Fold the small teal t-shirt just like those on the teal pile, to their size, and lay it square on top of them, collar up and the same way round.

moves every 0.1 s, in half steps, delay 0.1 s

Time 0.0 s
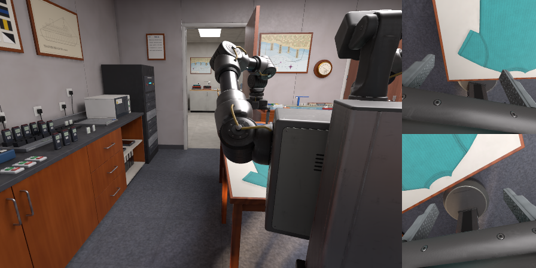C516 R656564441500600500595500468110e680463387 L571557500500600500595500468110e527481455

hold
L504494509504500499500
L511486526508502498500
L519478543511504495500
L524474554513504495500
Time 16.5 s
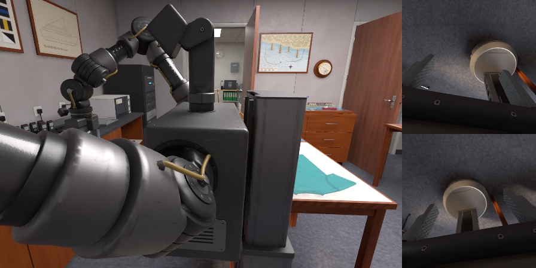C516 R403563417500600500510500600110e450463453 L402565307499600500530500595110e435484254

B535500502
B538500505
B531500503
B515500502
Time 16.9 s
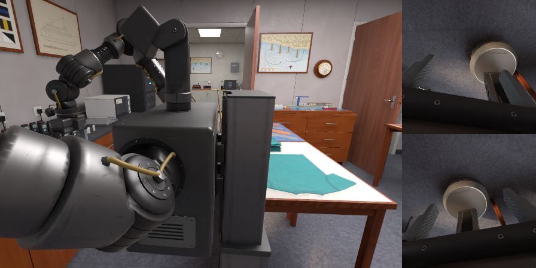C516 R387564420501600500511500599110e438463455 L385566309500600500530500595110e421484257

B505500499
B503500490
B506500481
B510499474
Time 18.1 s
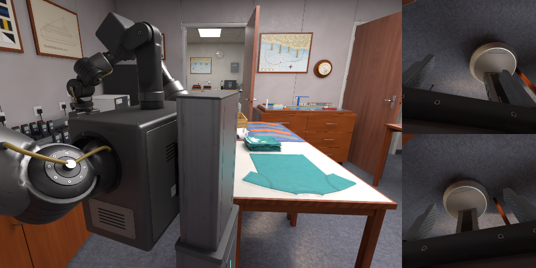C516 R387564454500600500538500592110e442463473 L354565349500600500556500583110e374484286

B531498431
B533498425
R502500501 B535497422
B536497419
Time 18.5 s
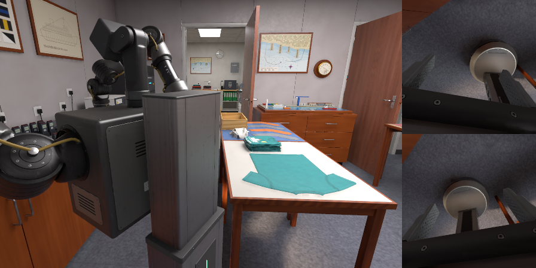C516 R394563480500600500557500582110e451463486 L338565384500600500573500569110e345484318

B536497419
L502498501 B537497417
R504498499 B537497416
B536497418
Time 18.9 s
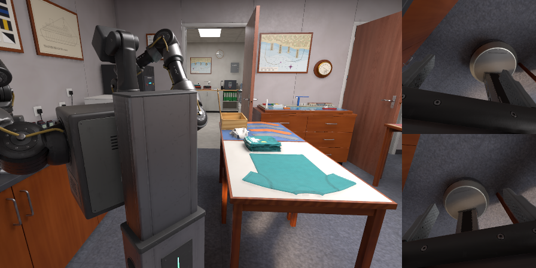C516 R408564507500600500576500565110e465463498 L330565428500600500588500548110e320484362

B537496416
B536496418
B535497422
B534497425
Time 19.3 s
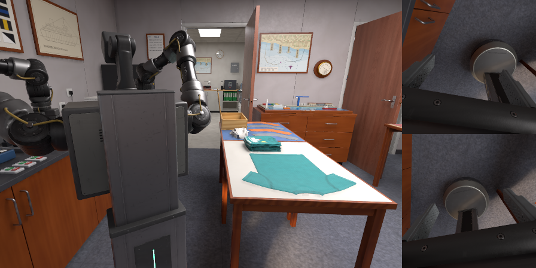C516 R429564529500600500590500543110e482462506 L334565472500600500597500524110e307484411

B533497427
B532497430
B529497437
R500500500 B527498441
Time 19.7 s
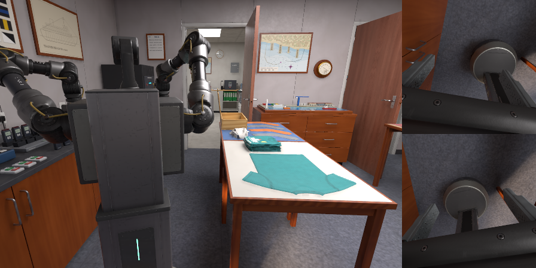C516 R452564543500600500598500522110e499462509 L347565510500600500600500502110e307484457

B525498447
B523498452
L499500496 B521498456
R500500500 L500500498 B518499464
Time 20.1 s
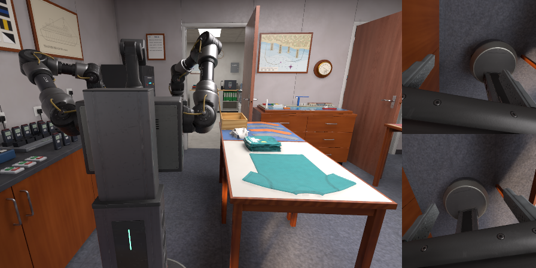C516 R472564551500600500600500505110e512463509 L362565536500600500599500484110e314484493

B515499470
B512499474
B509499479
B506499485
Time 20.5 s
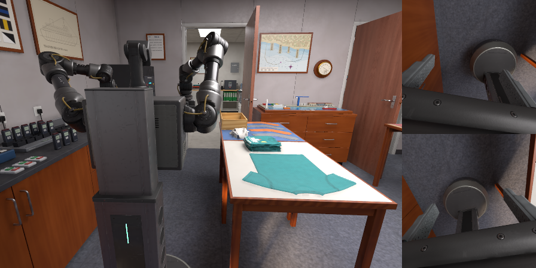C516 R482564554500600500600500495110e520463508 L371565549500600500597500475110e321484512

R498500500 L498500499 B503499492
B503499496
B510499498
B521499499
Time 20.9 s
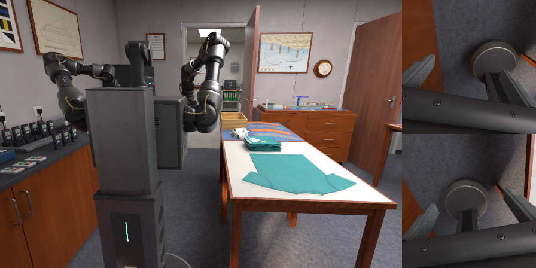C516 R484564555500600500600500493110e521463508 L373565552500600500596500473110e322484517

B533499504
B544500509
B552500511
B558501510
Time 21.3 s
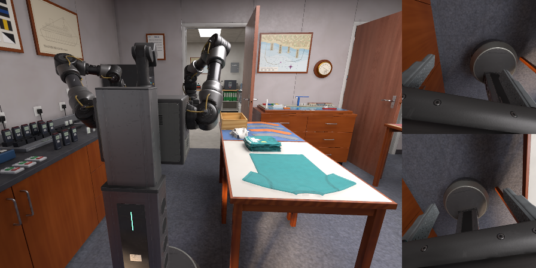C516 R488564570500600500600500492110e524463520 L377565569500600501596500472110e325484533

L500500500 B562501510
B564502508
R502500500 B566502506
B563502505
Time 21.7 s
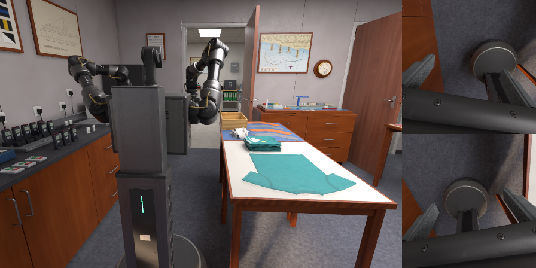C516 R489564597500600500600500493110e525463547 L378565596500600500596500473110e327484558

B559502503
B552502502
B544502501
B534502499
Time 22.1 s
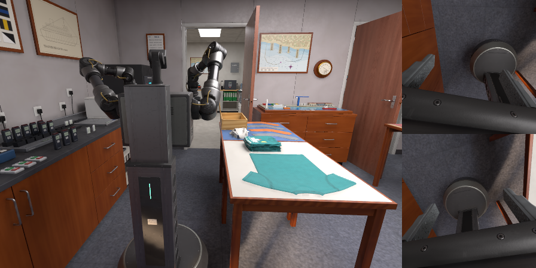C516 R490564623500600500600500493110e527463574 L379565620500600500596500473110e328484583

B524502498
B512502497
hold
hold
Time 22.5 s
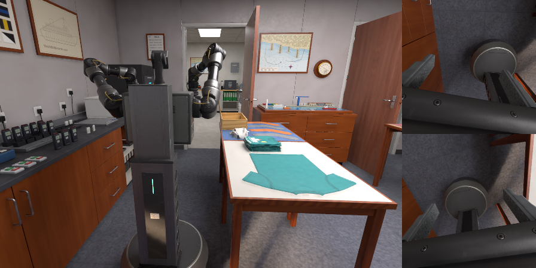C516 R490564632500600500600500493110e527463585 L379565629500600500596500473110e328484594

hold
hold
hold
hold
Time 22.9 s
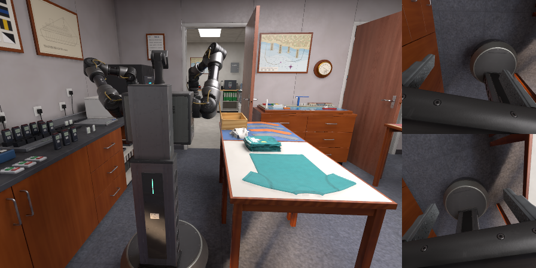C516 R490564631500600500600500493110e527463584 L380565629500600500596500473110e329484594

hold
B500500500
B500500498
B501500493
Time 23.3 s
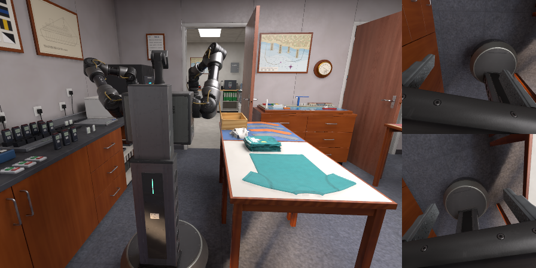C516 R490564631500600500600500493110e527463584 L380565628500600500596500473110e329484594

B503500486
B505500478
B506500470
L502500501 B507500463
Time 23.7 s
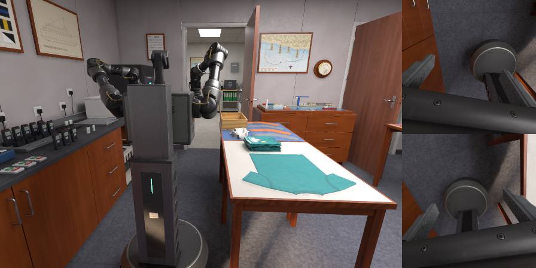C516 R496564630500600500599500489110e530463583 L385565633500600500595500469110e331484599

R504500499 B508500458
B510500452
L502500500 B511499445
B512499440
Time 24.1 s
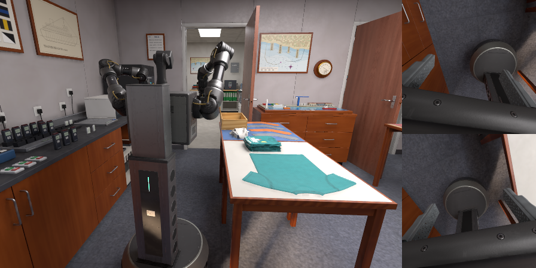C516 R511564626500600500597500476110e538463576 L401565644500600500590500457110e343484616

B514499435
L502498500 B515499430
B515499425
R501500498 L502498500 B516499421
